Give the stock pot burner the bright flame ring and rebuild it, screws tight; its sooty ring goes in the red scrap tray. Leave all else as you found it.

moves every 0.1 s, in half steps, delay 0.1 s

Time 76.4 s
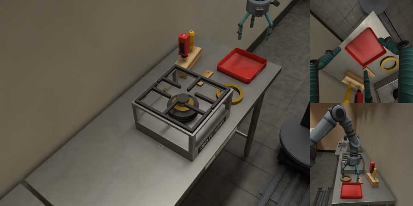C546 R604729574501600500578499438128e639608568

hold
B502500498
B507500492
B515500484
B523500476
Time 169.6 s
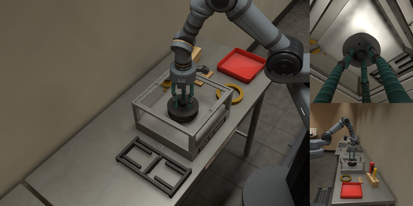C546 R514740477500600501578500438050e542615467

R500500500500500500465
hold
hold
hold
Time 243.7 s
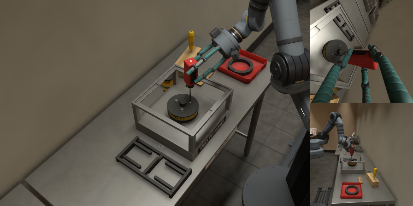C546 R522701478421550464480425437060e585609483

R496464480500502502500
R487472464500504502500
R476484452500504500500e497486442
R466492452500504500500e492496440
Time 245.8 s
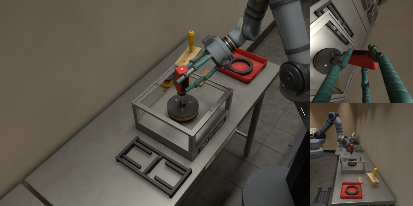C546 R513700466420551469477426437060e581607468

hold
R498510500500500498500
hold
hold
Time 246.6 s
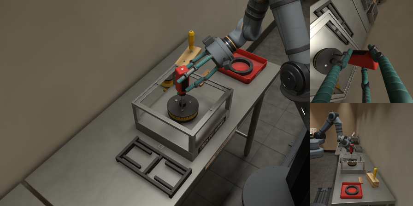C546 R513700466419551469477426437060e581608469

R500516500
hold
hold
R496516499
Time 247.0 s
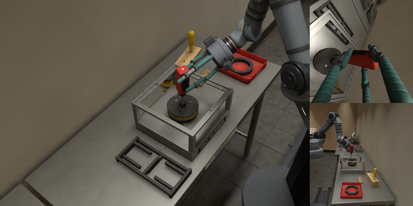C546 R513701466419550469478425438060e581608470

hold
R498516498
hold
hold
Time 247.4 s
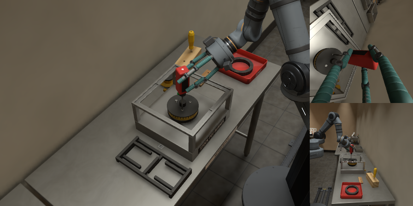C546 R513701466419550469477425438060e581609470

R498516498
hold
R498516500
R496516501
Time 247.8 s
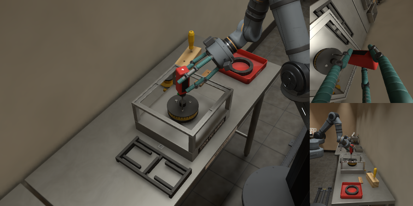C546 R513701466419550469478425438060e581609470

R496516499
hold
R498516498
hold
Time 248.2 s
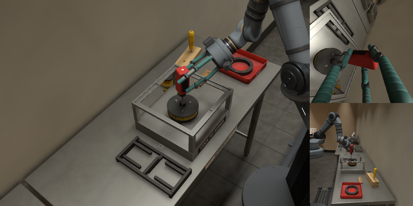C546 R513701466419550469477425438060e581609470

R498516498
R496516501
hold
hold
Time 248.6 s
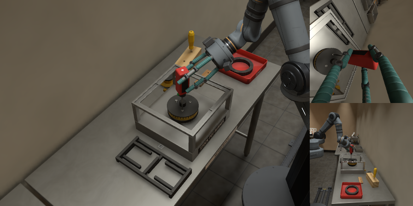C546 R513702465419550468478425437060e581609470

hold
hold
hold
hold
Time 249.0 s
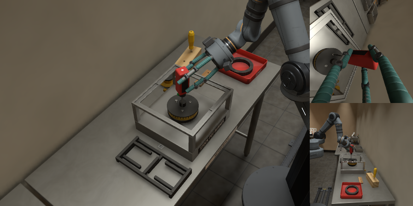C546 R513702466419550468479425437060e580609471

hold
hold
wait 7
R496510499501498496500
R496504499501494496500
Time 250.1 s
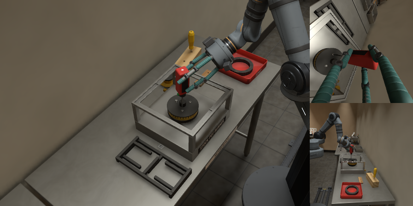C546 R513702466419550468479425437060e580609471

R498496498502494498500
R500486500
R497472505
R490466512500502500500
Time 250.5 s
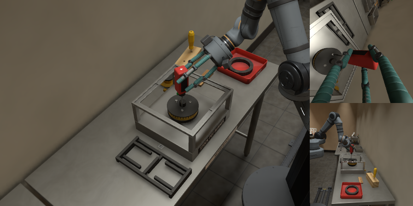C546 R513700466421551466479426436060e580608470

R477472529500504500500
R470482543500504502500
R478492553498506502500
R492498555498506502500
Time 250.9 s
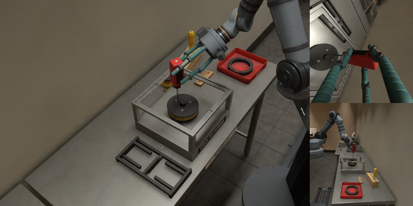C546 R508695472421551468478426437060e580606468

R502502538500504502500
R502506518
R499508506
R500508502
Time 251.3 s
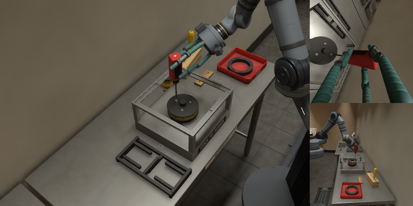C546 R507696479419551469477425438060e579608474

hold
hold
hold
hold
hold
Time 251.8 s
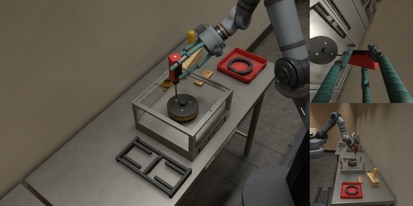C546 R507697480419551470477425438060e579608474

hold
R502506498
R501514496
R500520498
R500520500
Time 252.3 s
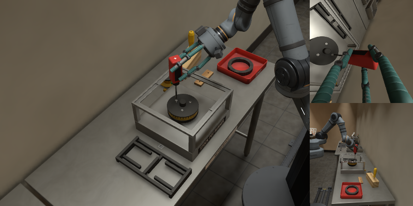C546 R507699479419551469477425438060e578609475

hold
R502508498
hold
R498508498500500498500
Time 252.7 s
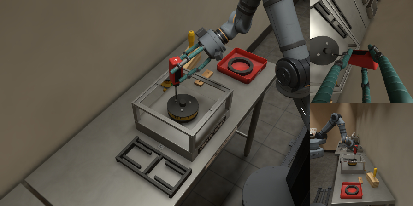C546 R508700479419550470477426437060e578611476

hold
R500506498
hold
hold
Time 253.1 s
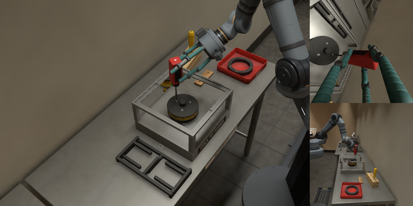C546 R508700479419551470477426437060e578611476

hold
R500510500
R500514500
R498516500
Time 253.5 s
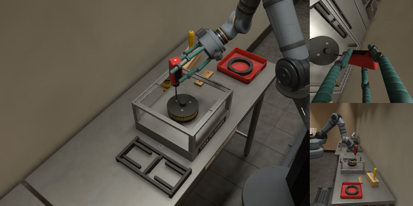C546 R508701479419550470477426437060e578611476

R498516500
hold
hold
R498516498
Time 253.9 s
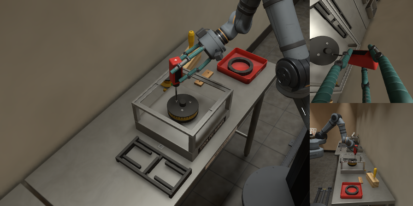C546 R508701479419550470477425438060e578611477

hold
R498516500
R498516500
hold
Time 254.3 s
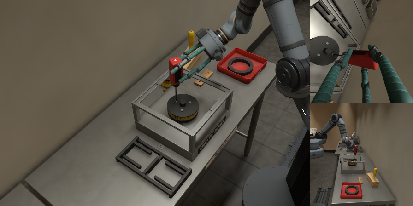C546 R508701479419550470477425438060e578611477

R498518498
hold
hold
hold
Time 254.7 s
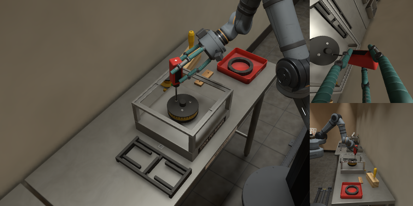C546 R508701479419550470477425438060e578612477

R496518501
hold
hold
hold
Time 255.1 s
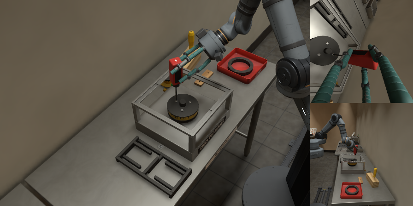C546 R508701479419550470477425438060e578612477

R498518498
hold
hold
R496516501
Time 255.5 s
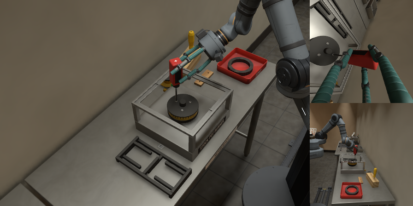C546 R508702479419550470478425438060e578612478

hold
hold
hold
hold
